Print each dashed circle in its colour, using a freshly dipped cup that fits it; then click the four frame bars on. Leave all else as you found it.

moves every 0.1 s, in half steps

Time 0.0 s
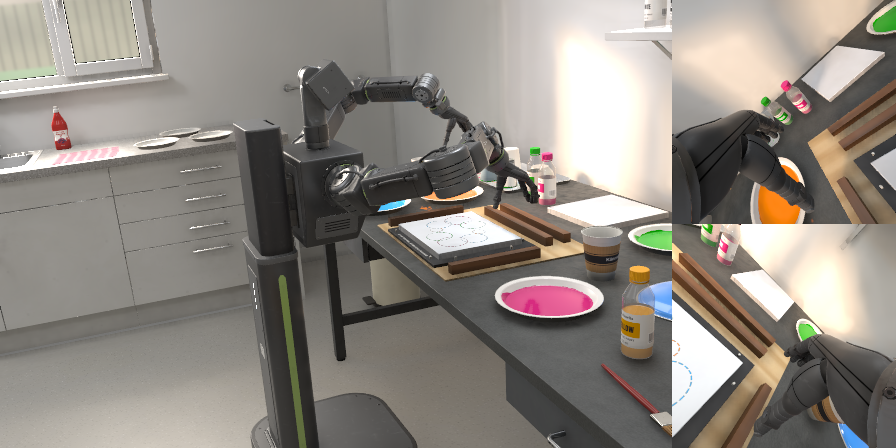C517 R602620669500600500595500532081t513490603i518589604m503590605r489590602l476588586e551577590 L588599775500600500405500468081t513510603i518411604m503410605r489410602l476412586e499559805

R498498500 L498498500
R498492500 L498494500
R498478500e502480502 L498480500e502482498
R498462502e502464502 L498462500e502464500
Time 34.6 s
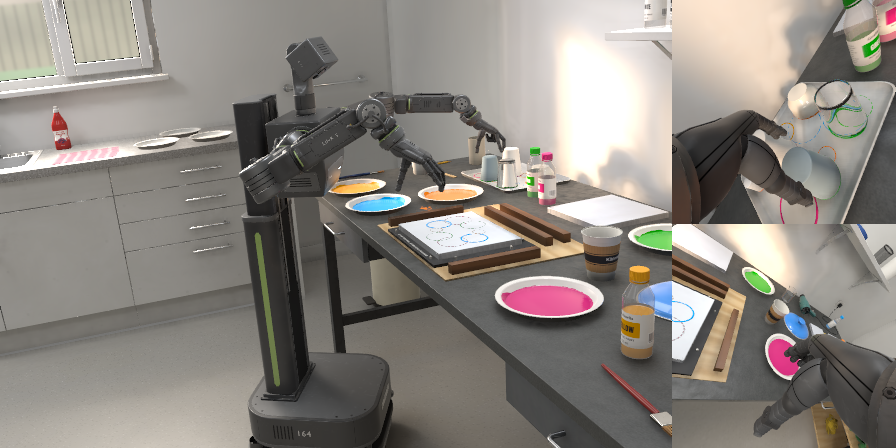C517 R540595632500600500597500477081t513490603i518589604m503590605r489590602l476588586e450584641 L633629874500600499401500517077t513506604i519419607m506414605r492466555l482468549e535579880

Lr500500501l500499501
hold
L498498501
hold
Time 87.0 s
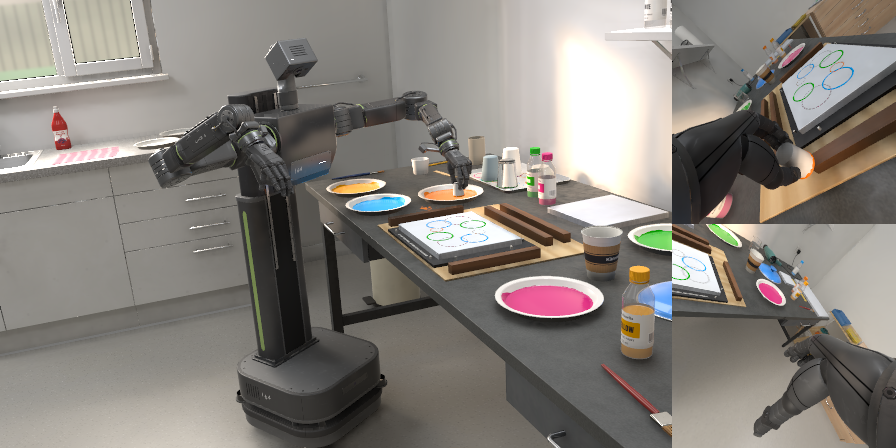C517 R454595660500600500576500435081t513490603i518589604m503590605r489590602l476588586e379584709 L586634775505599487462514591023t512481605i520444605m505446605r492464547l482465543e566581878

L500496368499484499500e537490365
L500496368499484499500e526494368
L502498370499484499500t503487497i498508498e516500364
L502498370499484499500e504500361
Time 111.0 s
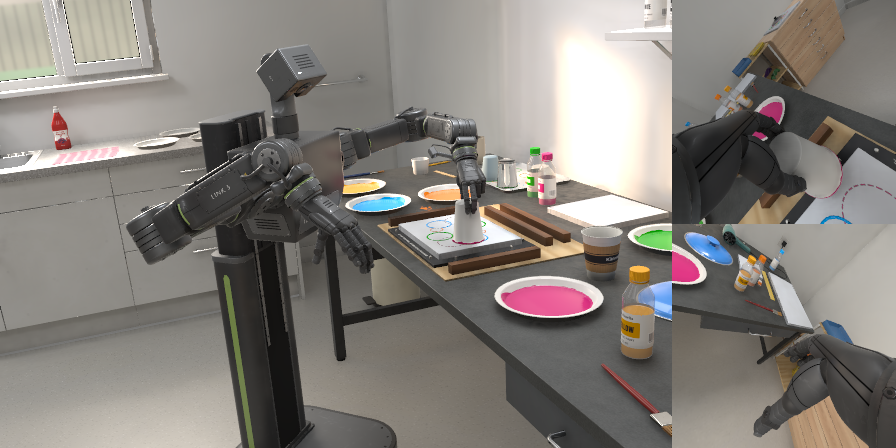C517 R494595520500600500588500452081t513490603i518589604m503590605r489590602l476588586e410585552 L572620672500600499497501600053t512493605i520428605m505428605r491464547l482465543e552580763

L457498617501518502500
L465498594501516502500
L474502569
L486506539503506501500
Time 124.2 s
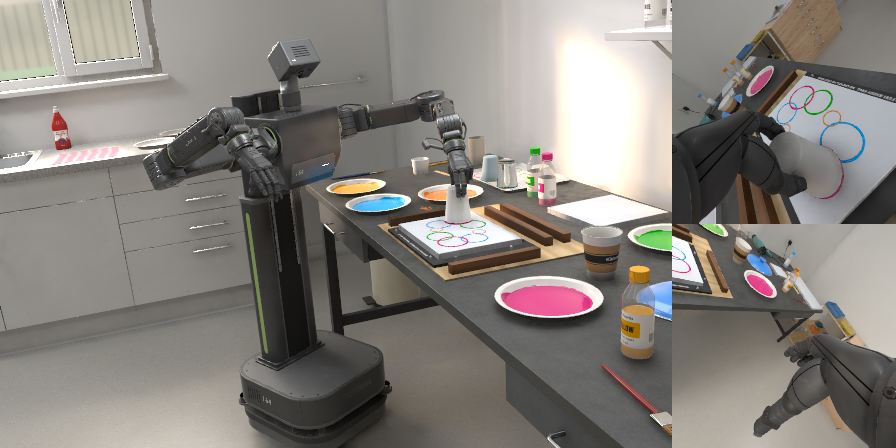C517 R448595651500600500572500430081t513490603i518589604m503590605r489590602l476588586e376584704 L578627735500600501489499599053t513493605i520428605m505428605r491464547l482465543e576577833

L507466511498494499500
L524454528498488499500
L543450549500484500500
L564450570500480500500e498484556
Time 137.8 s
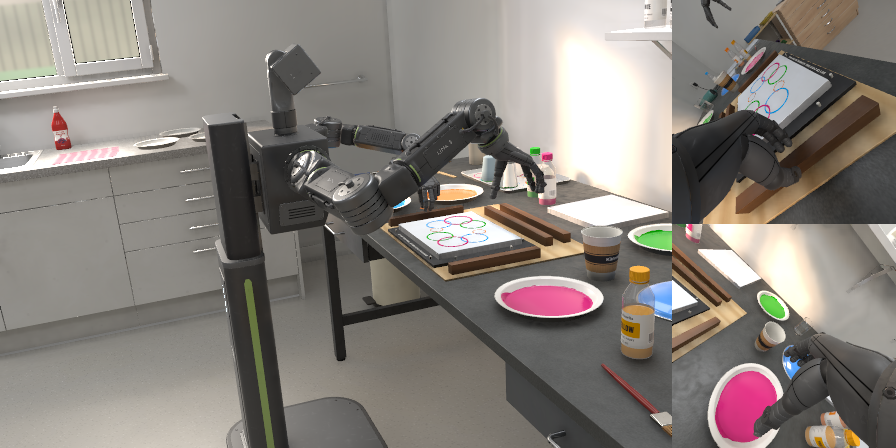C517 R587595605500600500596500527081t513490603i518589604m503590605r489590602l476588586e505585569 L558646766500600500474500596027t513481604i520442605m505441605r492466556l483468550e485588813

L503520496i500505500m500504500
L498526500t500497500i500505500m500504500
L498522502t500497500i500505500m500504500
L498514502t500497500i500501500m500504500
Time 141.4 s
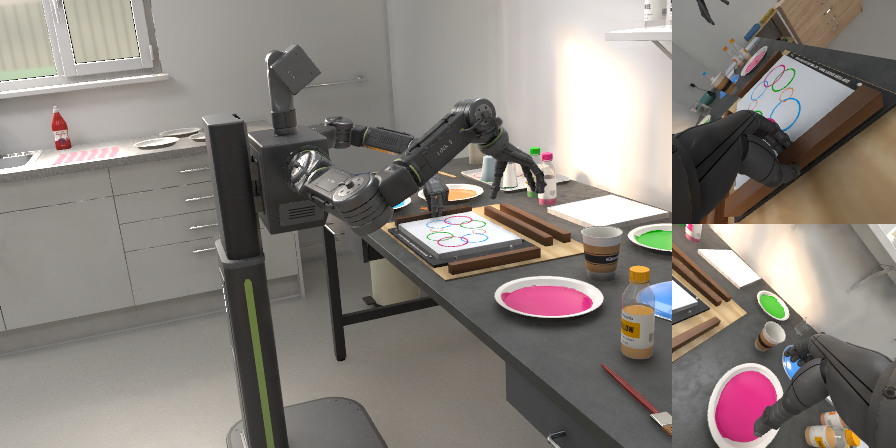C517 R587595604500600500596500527081t513490603i518589604m503590605r489590602l476588586e505585569 L562647751500600501473500596018t513477604i520447605m505447605r491464547l482464543e494588808

Lt500499500i500500501m500501500
Lt500501500i500499500m500499500
Lt500501500i500498500m500498500
Lt500501500i500497500m500497500
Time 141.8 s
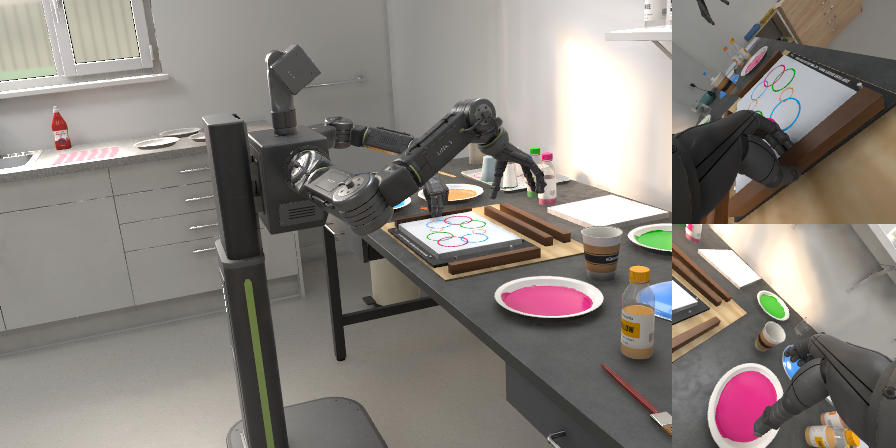C517 R587595605500600500596500527081t513490603i518589604m503590605r489590602l476588586e505585569 L562647751500600501473500596021t513480605i520447605m505445605r491464547l482464543e494588808

Lt500502500i500496500m500497500
Lt500507500i500489500m500492500r500501503l500502502
Lt500505500i500487500l500501502
Lt500502500i500487500m500493500r500501506l501502504
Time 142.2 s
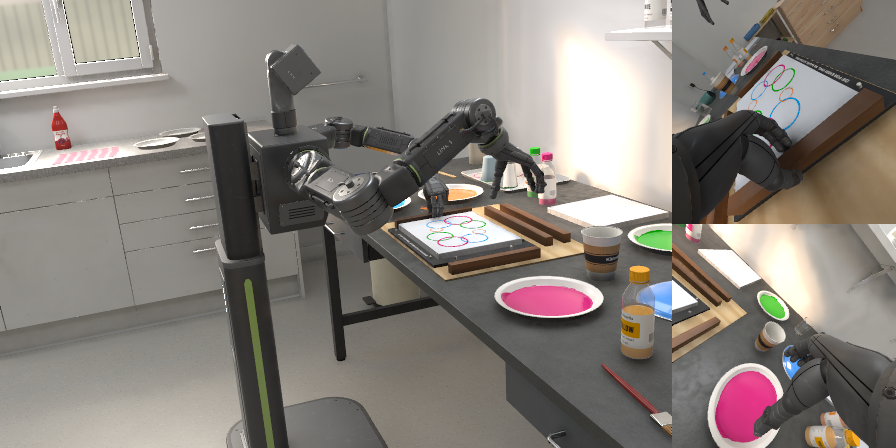C517 R587595605500600500596500527081t513490603i518589604m503590605r489590602l476588586e505585569 L562647751500600501473500596034t513485605i520438605m505439605r491465550l481466545e494588808

Li500490501m501495501r500501504
L498500500r500500503l500500501
Lr500500502l500500501
L498500500i500498500l500500501
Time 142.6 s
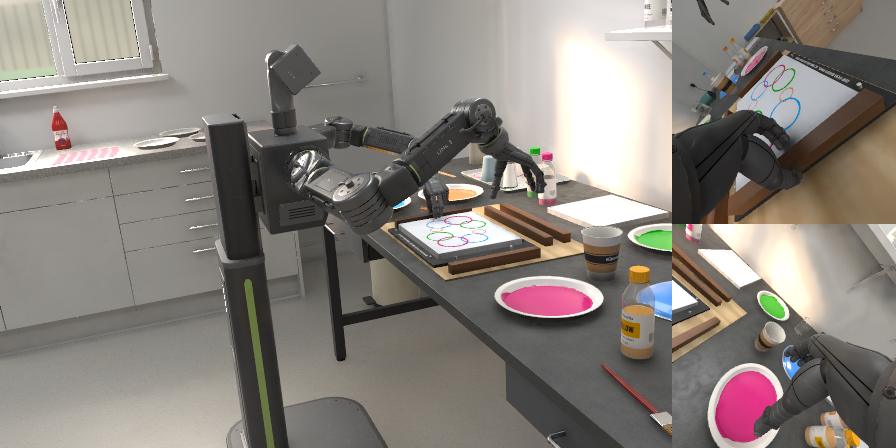C517 R587595605500600500596500527081t513490603i518589604m503590605r489590602l476588586e505585569 L562646751500600501473500596037t513484605i520433605m506436605r491466554l482467547e494588808

Li500499500
L498496500r500500501l500500501e500492500
L498488500i500501500l500500501e500490500
L498480500i500503500m500499500l500500501e498488502
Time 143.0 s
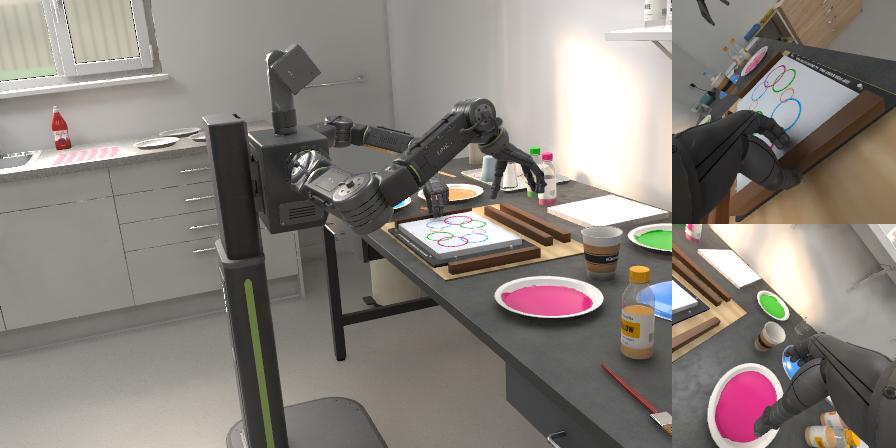C517 R588595605500600500596500527081t513490603i518589604m503590605r489590602l476588586e505584569 L562646751500600501473499596038t513484605i520433605m506435606r491466555l482467549e494587808

L498476500i500504500m500501500r500501501l501500501e500486502
L494482513m500502500
L487492538i500502500
L486502546l500500501
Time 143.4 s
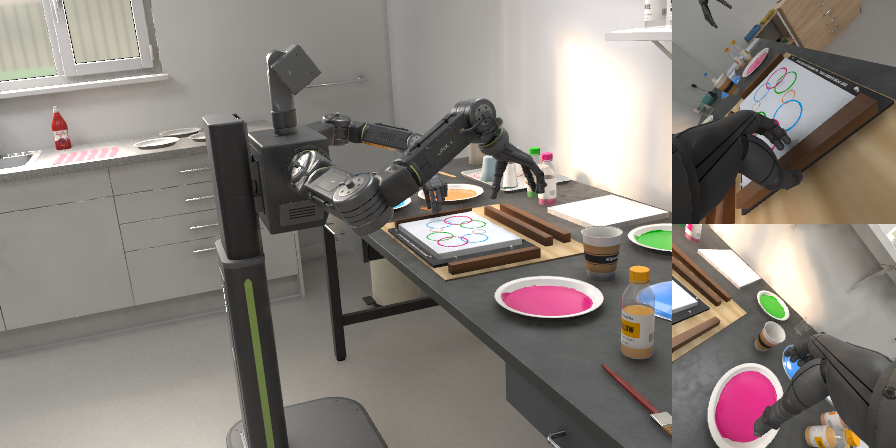C517 R588595604500600500596500527081t513490603i518589604m503590605r489590602l476588586e505585569 L561643754500600501473499596035t513484605i520436605m506437606r491467556l482467549e493585809

L490512535
L493520515
L497524504
L498528502
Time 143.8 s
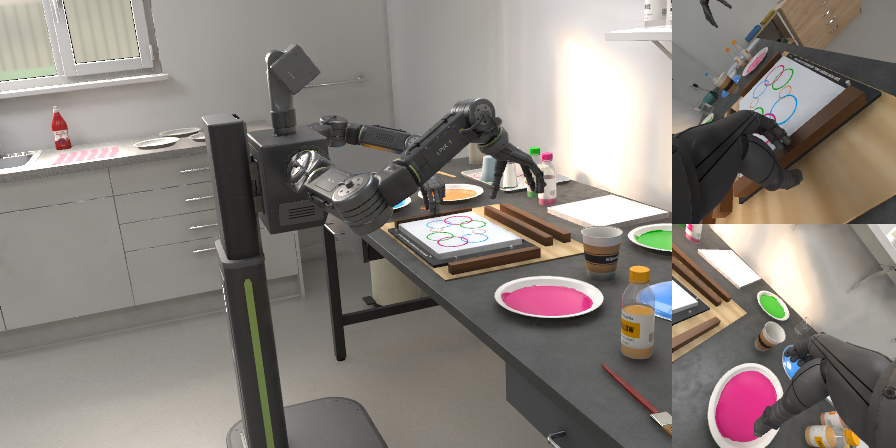C517 R587595604500600500596500527081t513490603i518589604m503590605r489590602l476588586e505584569 L560645756501600500473500596034t513484605i520438605m506438605r491467556l482467550e490587810

L498532502
L497534504
Lm500498501
L497534506504500503500i501497502m500497502
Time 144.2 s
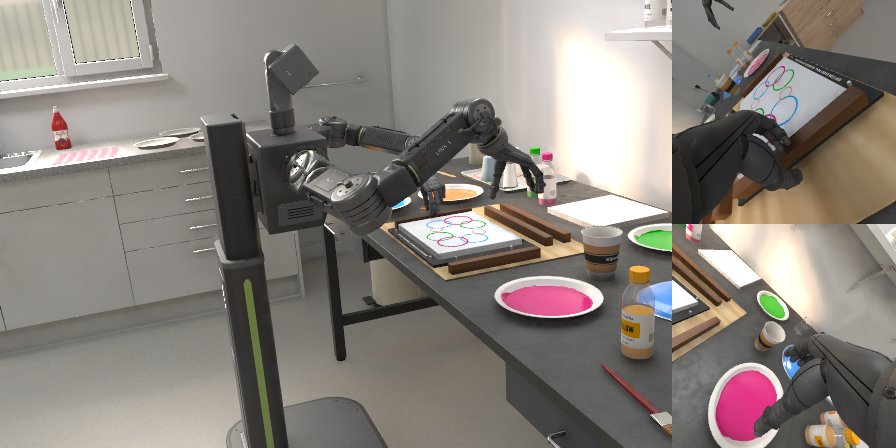C517 R587595604500600500596500527081t513490603i518589604m503590605r489590602l476588586e505584569 L560645756502600498473502596032t513484605i519439604m505439604r491467556l482467550e490588810

Lm500496502
L497526508i501496502
L497516508m499495502
L497506506i501495502m499495502
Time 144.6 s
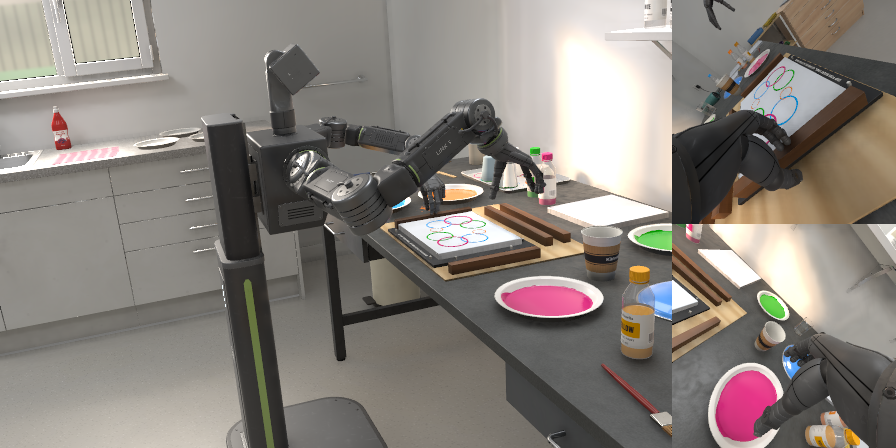C517 R587595604500600500596500527081t513490603i518589604m503590605r489590602l476588586e505584569 L560645757501600498472502596034t513484605i520437605m505437605r491467556l482467550e490588810

L497496504i501496502
L498486498506498501500m500496502
L501480492504494501500
L507476473502490500500i500501500m501500500e513478494
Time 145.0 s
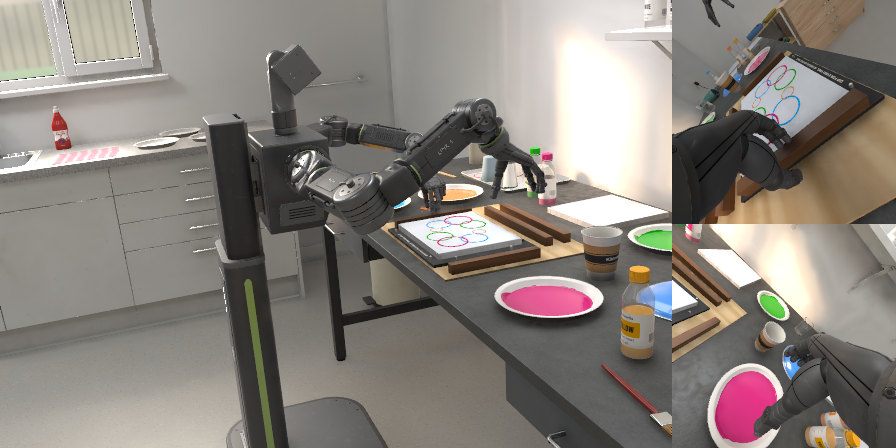C517 R588595605500600500596500527081t513490603i518589604m503590605r489590602l476588586e505585569 L561643756500600500470500596038t513484605i521434606m505433607r491467556l482467550e490587810

L515480448500486500500i500502499m500503499e527474482
L526488421500482500500e545480471
L532494404500480500500i500501499m500502499e558480459
L536496397500480498500e563480452
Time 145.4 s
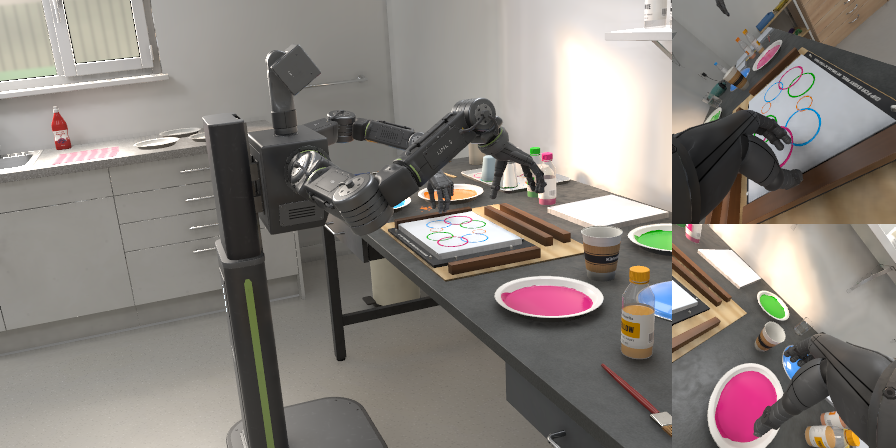C517 R588595605500600500596500527081t513490603i518589604m503590605r489590602l476588586e505585569 L566641742500600500460499592035t513484605i520437605m505436605r491467556l482467550e497583806

L533498400500480498500
L526498415500484498500
L519500438498488500500
L510500463
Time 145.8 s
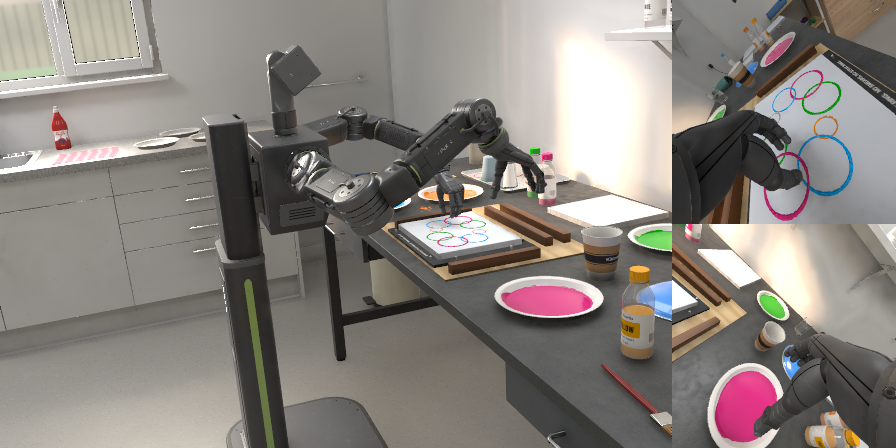C517 R588595604500600500596500527081t513490603i518589604m503590605r489590602l476588586e505585569 L570641728500600501452499588035t513484605i520437605m505437605r491467556l482467550e506580798

L505498485498496498500
hold
hold
L498500502500500500500
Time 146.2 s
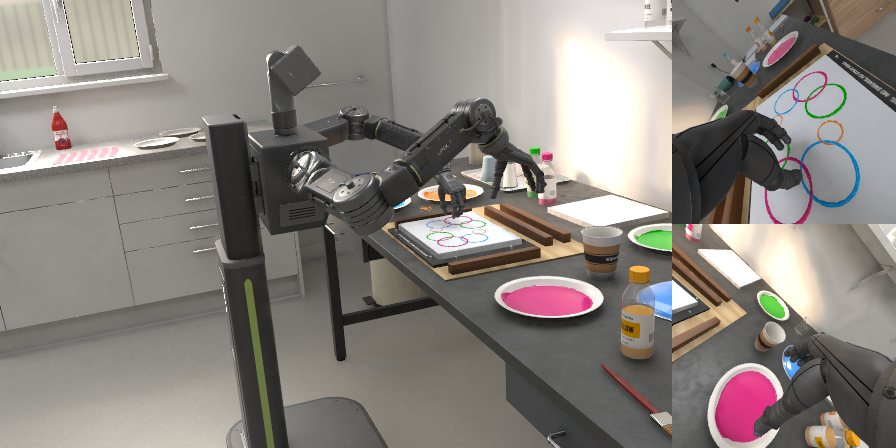C517 R588595605500600500596500527081t513490603i518589604m503590605r489590602l476588586e505585569 L571641727501600500451500587035t513484605i520437605m505437605r491467556l482467550e508580797

hold
hold
B501496498
L496498501 B502486490
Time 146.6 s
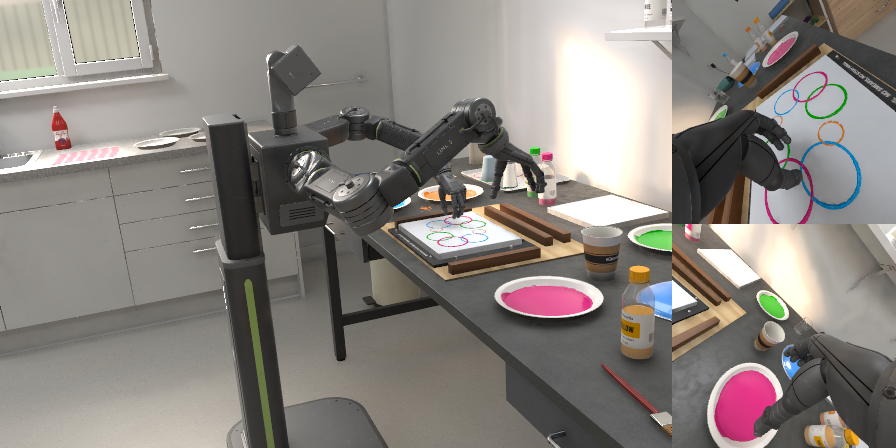C517 R587594603500600500597500526081t513490603i518589604m503590605r489590602l476588586e505585569 L572641726500600500452500588035t513484605i520437605m505437605r491467556l482467550e508580796

B502473478
B503461467
B504452459
B504446455
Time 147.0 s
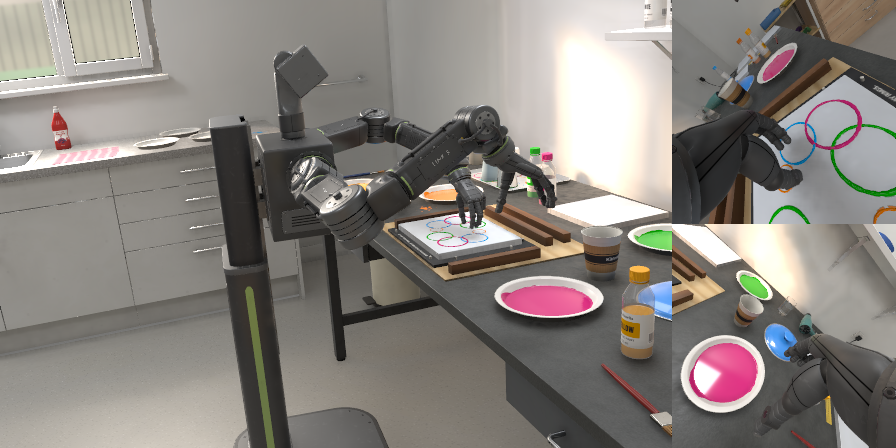C517 R584595572500600500599500516081t513490603i518589604m503590605r489590602l476588586e499585549 L581641695500600500461500592035t513484605i520437605m505437605r491467556l482467550e523580775

B504446455
B504450458
B503458464
B502469473
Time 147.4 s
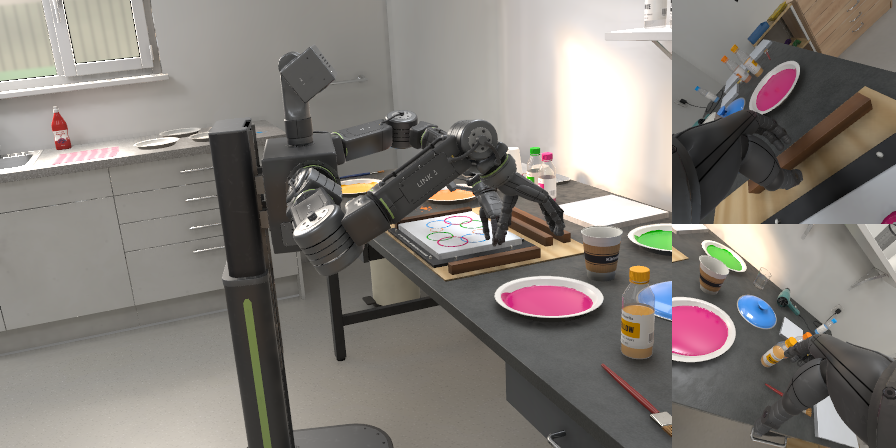C517 R576595536500600500600500504081t513490603i518589604m503590605r489590602l476588586e488585523 L587641659500600501472499596035t513484605i520437605m505437605r491467556l482467550e540580745

B502483485
hold
hold
hold
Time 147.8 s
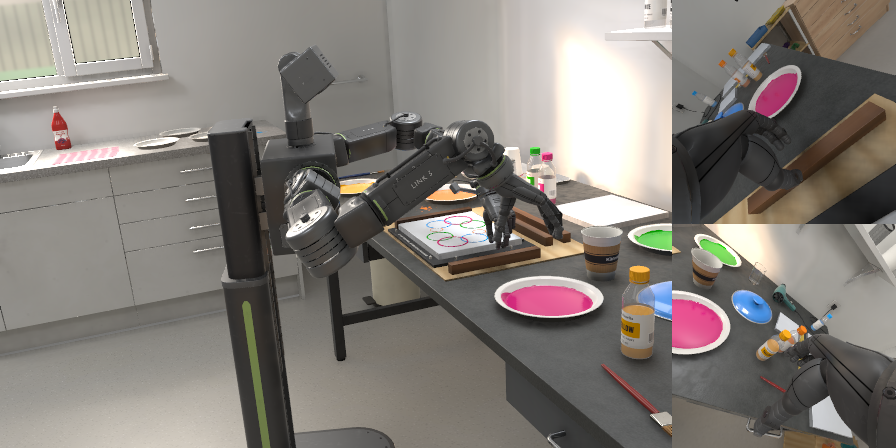C517 R574594534500600500600500503081t513490603i518589604m503590605r489590602l476588586e486585518 L588641656500600500474500597035t513484605i520437605m505437605r491467556l482467550e543580739

hold
hold
hold
hold
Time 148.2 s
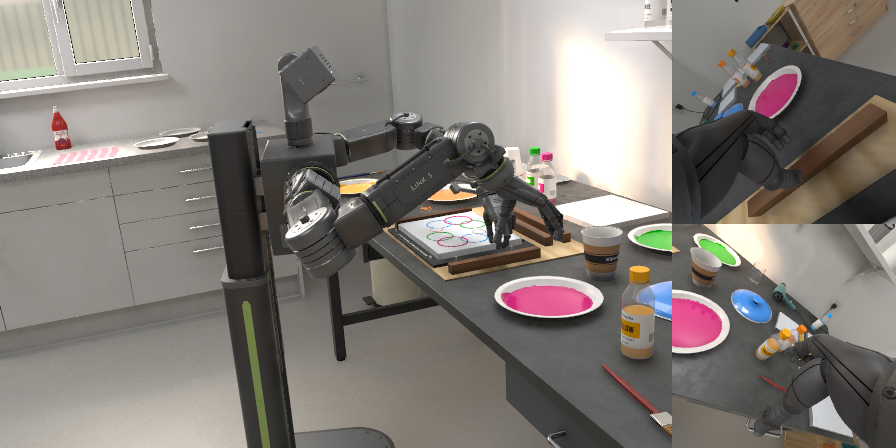C517 R574595532500600500600500502081t513490603i518589604m503590605r489590602l476588586e485585518 L588641655500600501474500597035t513484605i520437605m505437605r491467556l482467550e543580738

hold
hold
hold
hold
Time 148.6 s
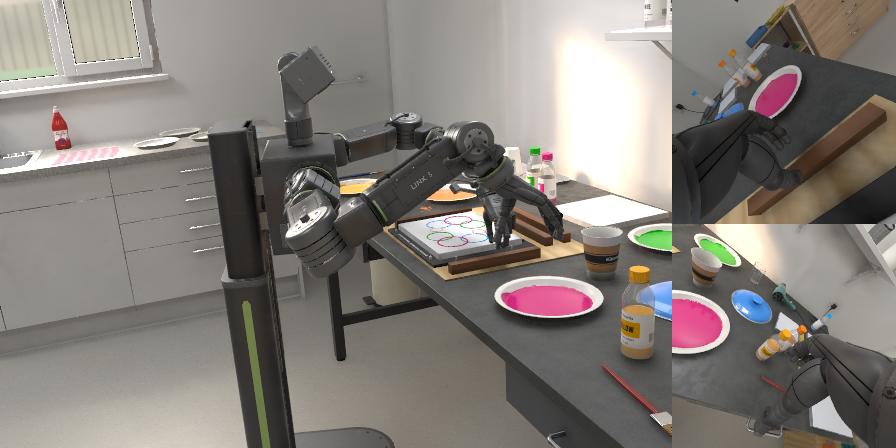C517 R574595533500600500600500502081t513490603i518589604m503590605r489590602l476588586e486585518 L588641655500600500474500597035t513484605i520437605m505437605r491467556l482467550e543580738

L496504502t500501500m500499500
L496508504
L496516504
L496520502
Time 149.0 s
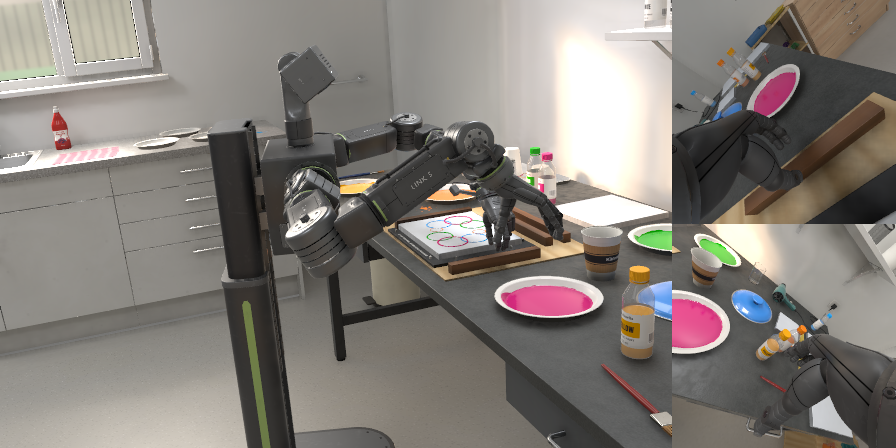C517 R574595533500600500600500502081t513490603i518589604m503590605r489590602l476588586e486585518 L588643656500600500474500597036t512485605i520437605m505436605r491467556l482467550e543580739

L496520502
L498516502
L498508502
hold
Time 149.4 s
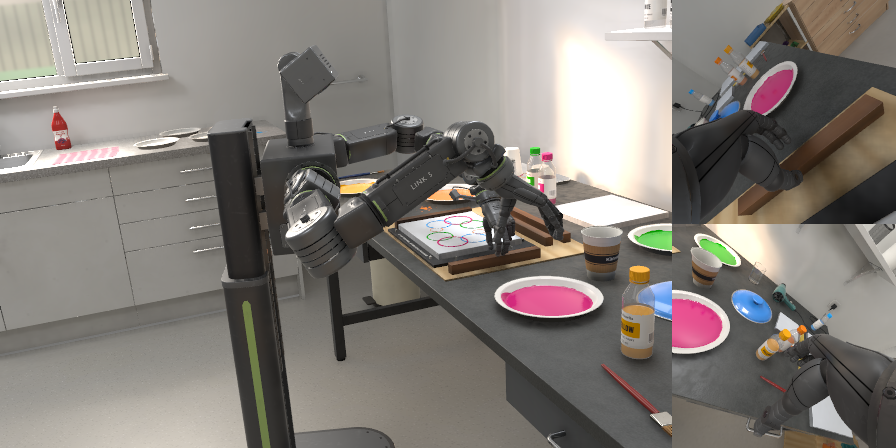C517 R574595533500600500600500502081t513490603i518589604m503590605r489590602l476588586e486585518 L587645656500600500474500597036t512485605i520437605m505436605r491467556l482467550e544582738

hold
L496510502498500502500t500497500i500503500m500503500
L494522502t500495500i500505500m500505500
L494528502t500495500m500505500
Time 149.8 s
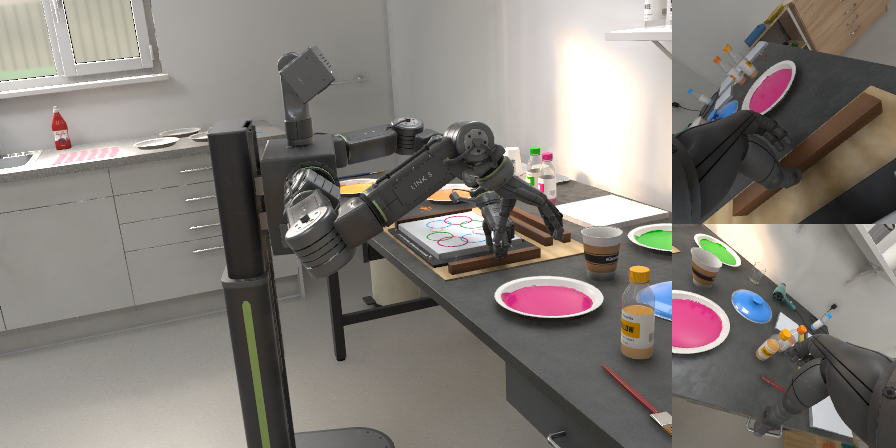C517 R574595533500600500600500502081t513490603i518589604m503590605r489590602l476588586e486585518 L587648656499600500474500597030t513482605i520440605m505439605r491467556l482467550e544583739

L496524502t500495500i500505500m500505500
L498514502t500496500i500505500m500505500
L498506502t500496500m500505500
L498502502t500495500i500505500m500505500
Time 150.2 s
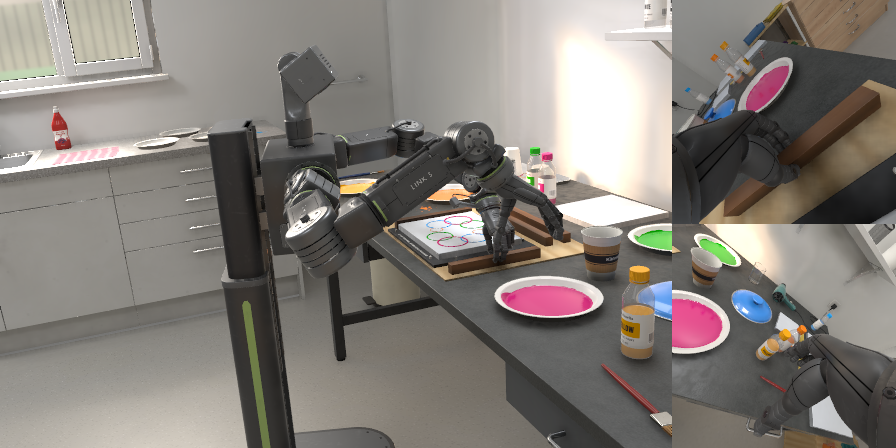C517 R574595533500600500600500502081t513490603i518589604m503590605r489590602l476588586e486585518 L587650656499600500474500597020t513478605i520445605m505445605r491467556l482467550e544585738

Lt500500499i499505500m500505500
Lt500497499i499501500m500501499
Lt501491498i499502499m500502499r500499498l500500499
Lt501486496i499503498m500503498r500500497l501500498
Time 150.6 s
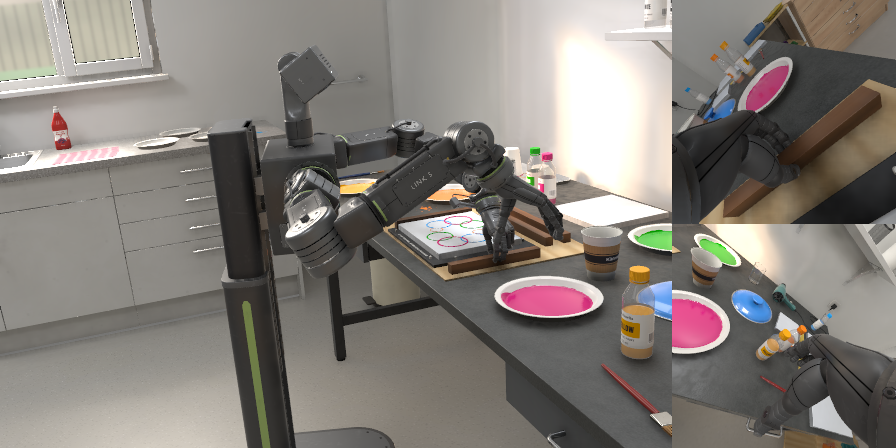C517 R574595533500600500600500502081t513490603i518589604m503590605r489590602l476588586e486585518 L587650656499600500474500597019t513477604i520446605m505446605r491466555l482467550e544585738

L498498502i499504498m500504498
L498488502t501488497i499506499m499506498r500500498l501500498
L498474502i500507499r500500498l501500498
L496460504r500500498
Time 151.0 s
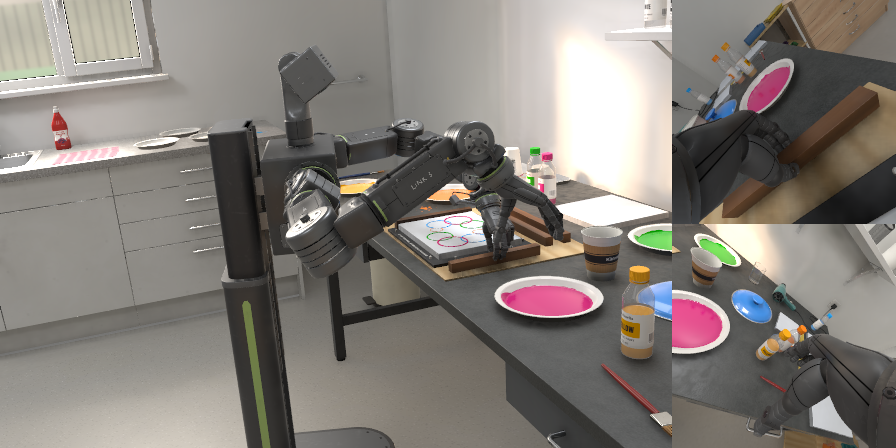C517 R574595533500600500600500502081t513490603i518589604m503590605r489590602l476588586e486585518 L587648656499600500474500597018t513476604i520446606m505446605r492466552l483467547e544585739

L495452508r500500498l500500498e493476511
L490462527e486476521
L486476547r500500498l500500498
L483490566
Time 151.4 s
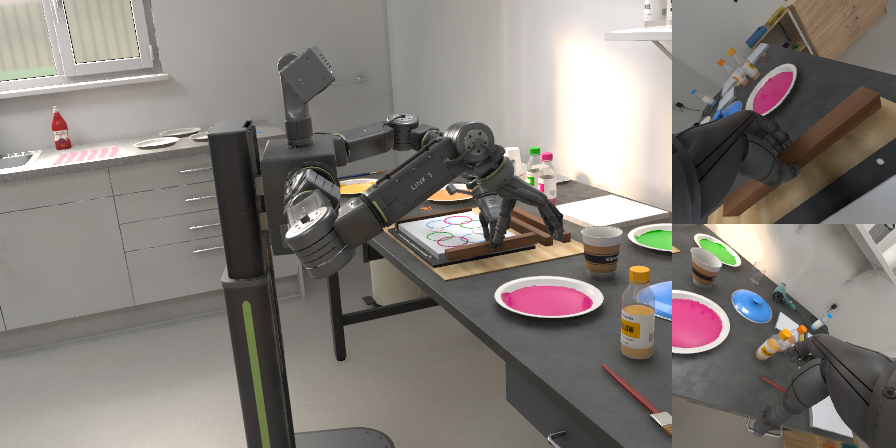C517 R574595532500600500600500502081t513490603i518589604m503590605r489590602l476588586e485585518 L585642661500600500474500597018t513476604i520446606m505446605r492467550l482467545e541581743

L481496570r500499498l500499498
L484504557
L491508537
L493508519
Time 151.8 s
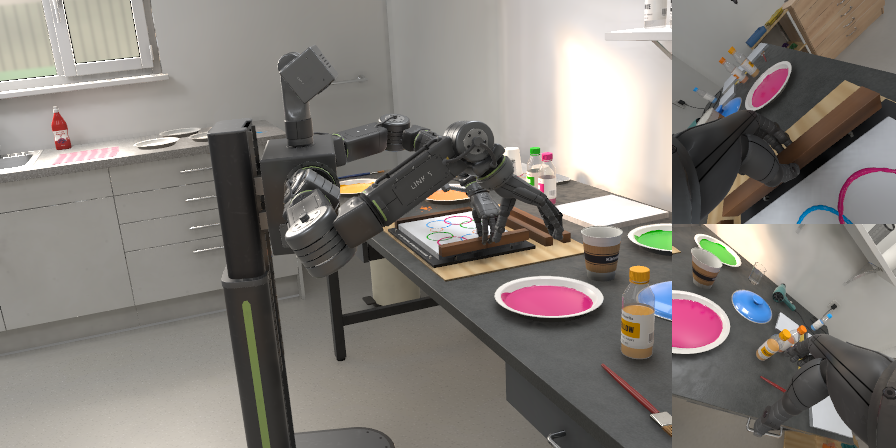C517 R574595533500600500600500502081t513490603i518589604m503590605r489590602l476588586e486585518 L583643670499600499474500597018t513476604i520446606m505446605r492466548l482466544e535582750

Lm500506498r500499499l500499499
hold
hold
L498498506
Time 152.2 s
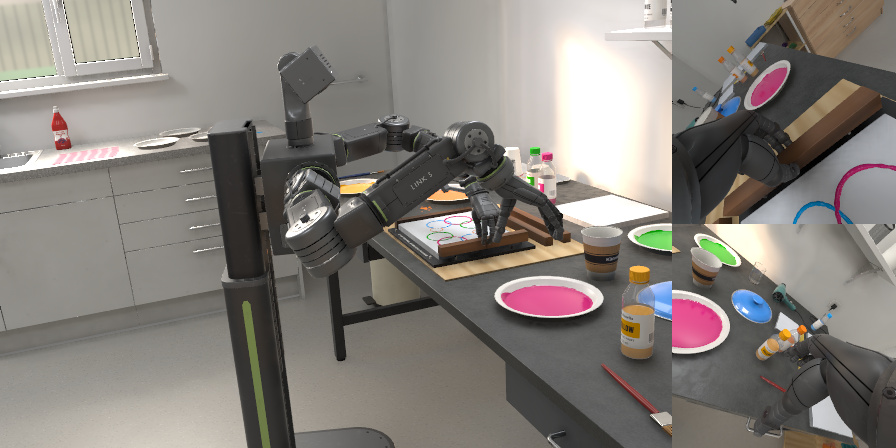C517 R574595533500600500600500502081t513490603i518589604m503590605r489590602l476588586e486585518 L583644671499600500474500597018t513476604i520446606m505446605r492465547l482465543e535582751

L497500508500498498500
L497506508
L496510506
L498512502500500500500
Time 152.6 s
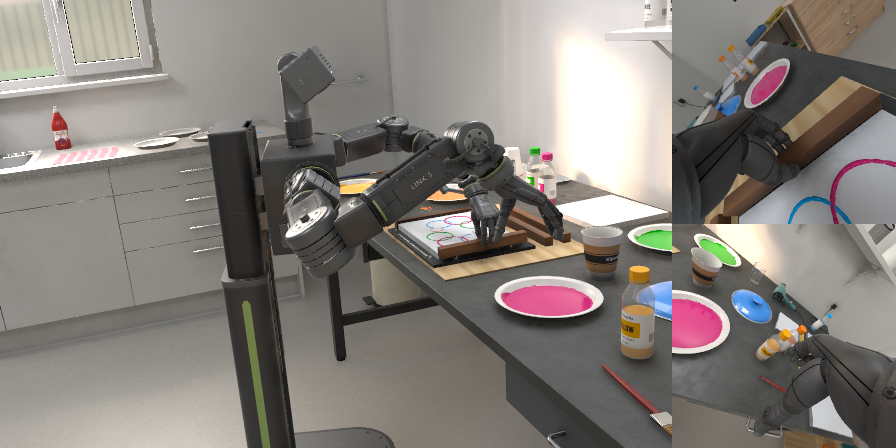C517 R574595533500600500600500502081t513490603i518589604m503590605r489590602l476588586e486585518 L583645672500600500473500596018t513476604i520446606m505446605r492465547l482465543e534583752

L498512502
L498510502
L498506502
hold
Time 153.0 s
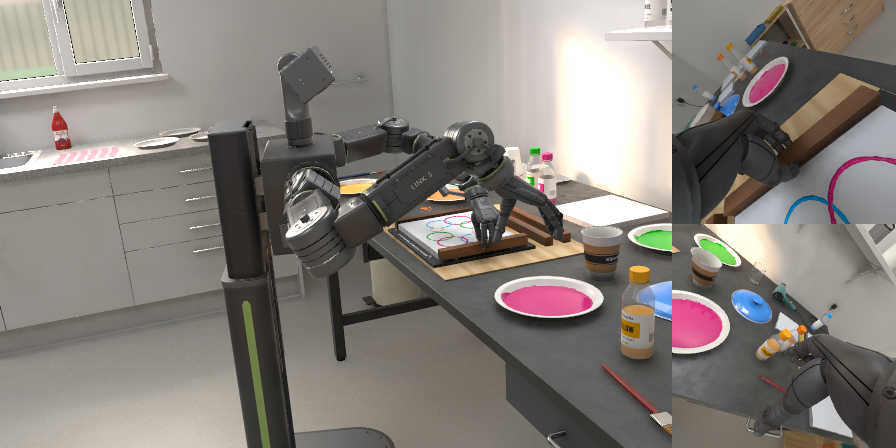C517 R574595533500600500600500502081t513490603i518589604m503590605r489590602l476588586e486585518 L583646672500600500473500596018t513476604i520446606m505446605r492465547l482465543e534584751

hold
hold
Lt500494499i499503499m500503499
Lt500501500i500501500m500501500
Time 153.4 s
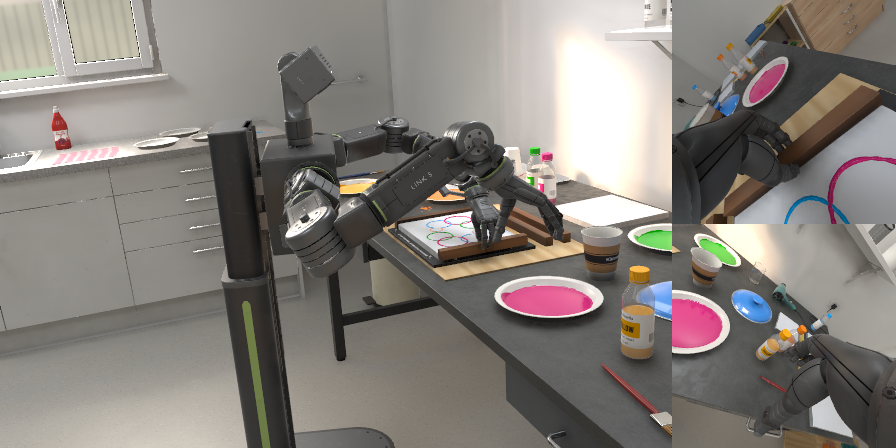C517 R574595533500600500600500502081t513490603i518589604m503590605r489590602l476588586e486585518 L583646672500600500473500596018t512477604i520446606m505446605r492465547l482465543e534584751

Li500499500m500499500
Lt500501500i500498500m500498500
Lt500502500i500497500m500497500
Lt500503500i500497500m500497500
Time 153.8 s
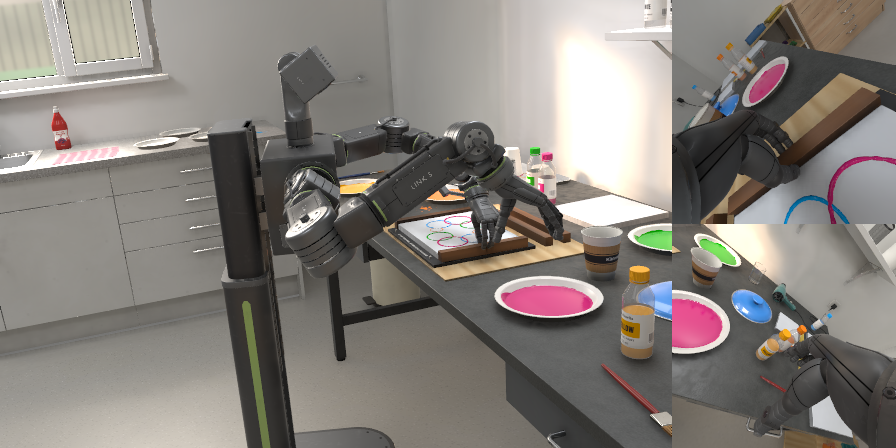C517 R574595533500600500600500502081t513490603i518589604m503590605r489590602l476588586e486585518 L583647672500600500473500596022t512478604i520443606m505443606r492465547l482465543e534584751

Lt500509500i500492500m500493500r500501502l500501503
Lt500510500r500501505
Lt500509500i500496500l501502505
Lt500506500
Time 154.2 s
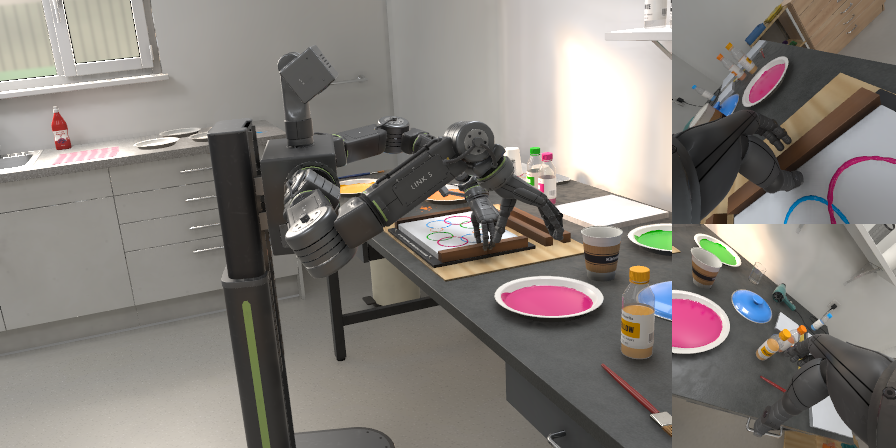C517 R574595533500600500600500502081t513490603i518589604m503590605r489590602l476588586e486585518 L583647672500600500473500596038t512487604i520437606m505437606r492466552l482467547e534584751

Lr500500502l500500502
Lr500500502l500500501
Lt501500500l500500502
L498498500r500500502
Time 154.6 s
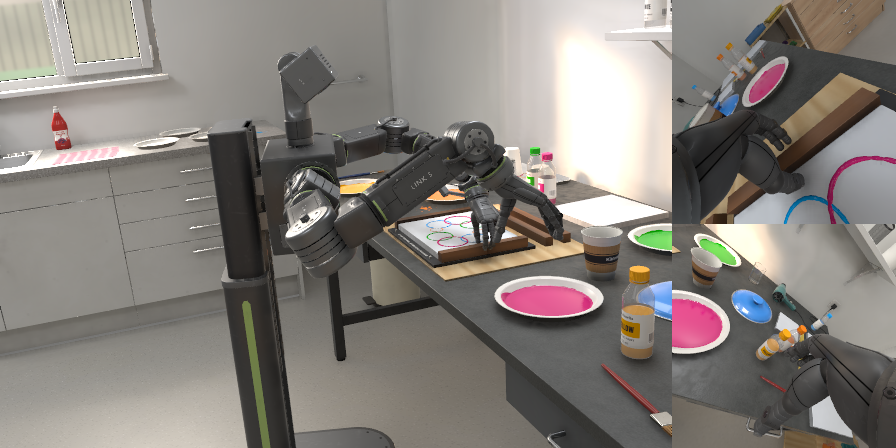C517 R574595533500600500600500502081t513490603i518589604m503590605r489590602l476588586e486585518 L583647672500600500473500596040t513489604i520437606m505437606r492466554l482467549e534584751

L498492500t501499500
L498486500t500498500
L498480502t500496500
L498478502
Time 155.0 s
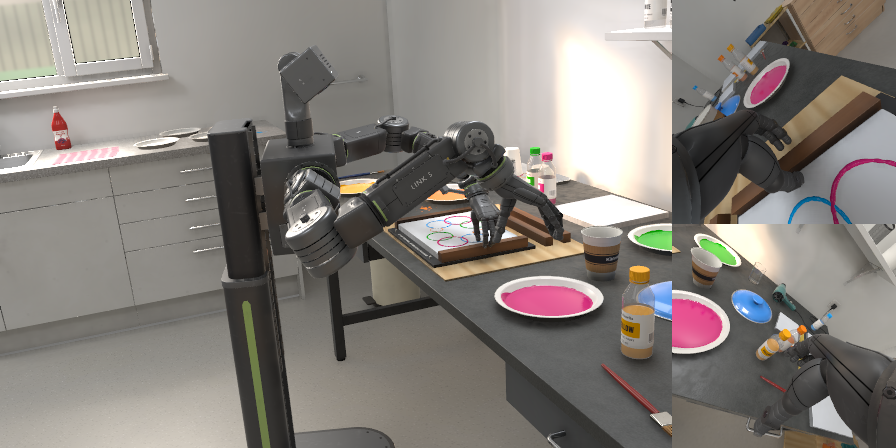C517 R574595533500600500600500502081t513490603i518589604m503590605r489590602l476588586e486585518 L583644672500600500473500596037t513487604i520437606m505437606r492466555l482467550e534583751

L495482514e492486507
L489492535
L487502541
L490512531
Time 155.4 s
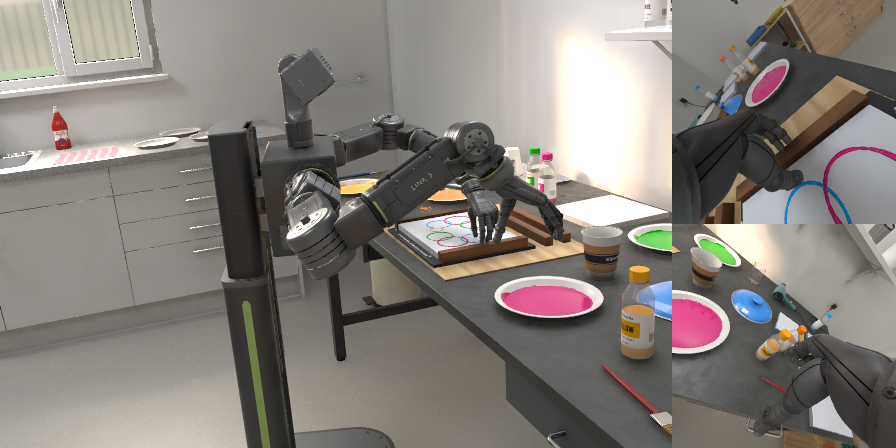C517 R574595533500600500600500502081t513490603i518589604m503590605r489590602l476588586e486585518 L582643677500600500473500596036t513485604i520437606m505437606r492466555l482467550e531582754

L495520514
L498524504
L498526502i499500500
L498532504
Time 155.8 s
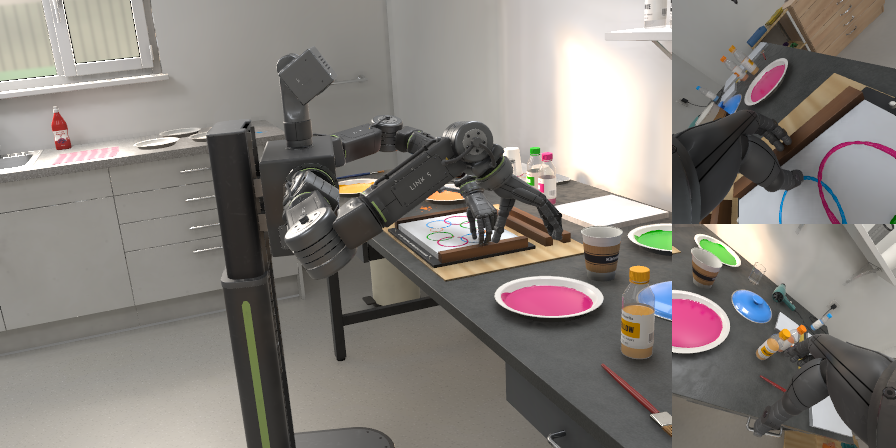C517 R574595532500600500600500502081t513490603i518589604m503590605r489590602l476588586e486585518 L582645677501600498473502596035t513485604i520438605m505438605r492466555l482467550e531583755

L498532504
L498532506
Li500498501m501498501
Lm501497501
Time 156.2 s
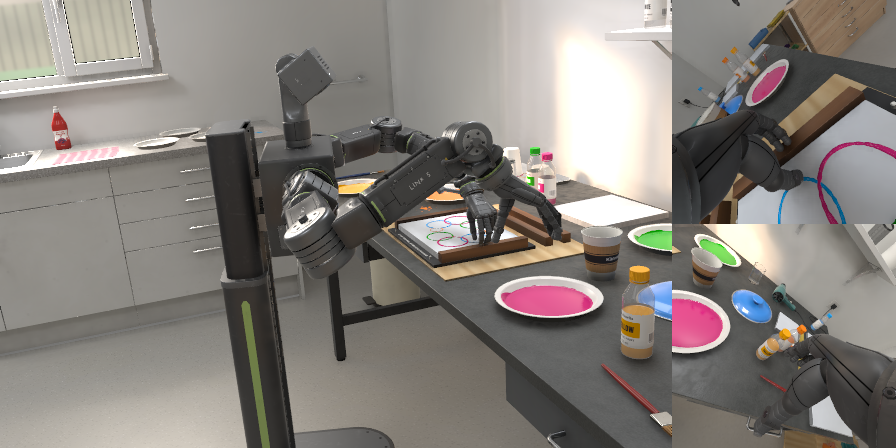C517 R573595532500600500600500502081t513490603i518589604m503590605r489590602l476588586e486585518 L582645677501600497473503596034t513485604i520438604m505439604r492466555l482467550e530584755

L498526506i500497501
L498514506m501496502
L498504506i499497502
L498494504i499497502
